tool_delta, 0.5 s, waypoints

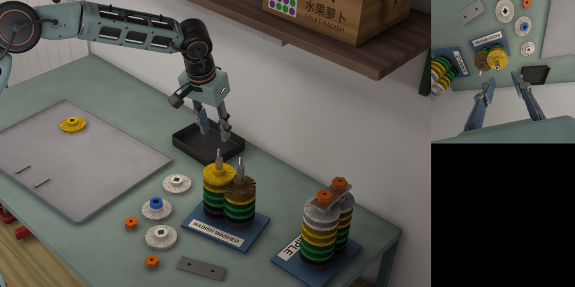R 0 835 1189, 15 96 24, -84 0 54, 45. Base. Camera 1116, 0 59 80, 100 0 0

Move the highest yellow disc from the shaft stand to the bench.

R506488510501500501500 B500500500
